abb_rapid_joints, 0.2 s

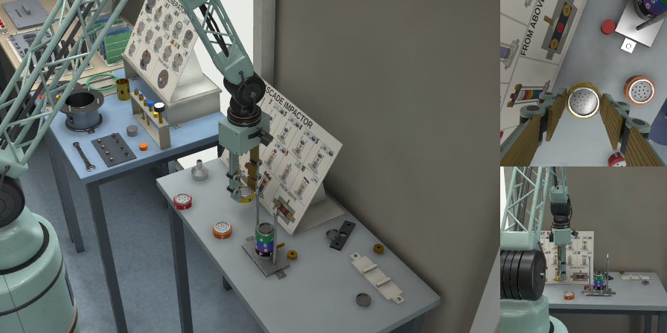R joints 4 35 121 1 24 -110, 668 -38 941, 0 1 -100, -97 -26 0, 54. Torso joints 152. Camera 6 -1200 2047, 40 68 -61, 86 -51 0
MoveAbsJ [3.8,34.6,121.1,1.5,24.5,-110.2], vmax, fine, tool0;
g_MoveTo 54.4;
Set_torso [151.9];

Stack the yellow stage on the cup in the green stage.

MoveAbsJ [7.3,33.9,117.3,0.1,28.9,-112.5], vmax, fine, tool0;
g_MoveTo 50.0;
